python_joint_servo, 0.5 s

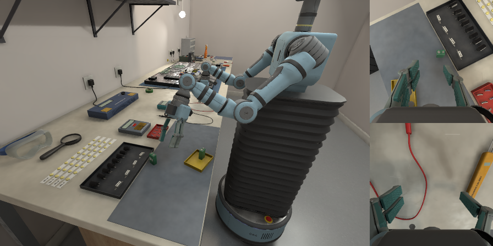R joints 34 0 81 0 -115 0, 455 -212 28, 0 0 -100, 0 -100 0, 120. L joints 36 21 83 -8 -105 50, 484 439 96, 17 44 -88, 90 -44 -5, 56. Torso joints 343. Camera 290 956 479, 21 -85 -49, -96 -26 3
right.servo_j([0.591, 0.000, 1.421, -0.001, -2.009, 0.000])
right.gripper.move(0.120)
left.servo_j([0.630, 0.363, 1.445, -0.132, -1.833, 0.870])
left.gripper.move(0.056)
torso.move(0.343)

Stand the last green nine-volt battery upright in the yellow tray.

right.servo_j([0.592, 0.000, 1.419, 0.000, -2.010, 0.000])
left.servo_j([0.890, 0.424, 0.944, 0.011, -1.632, 0.796])
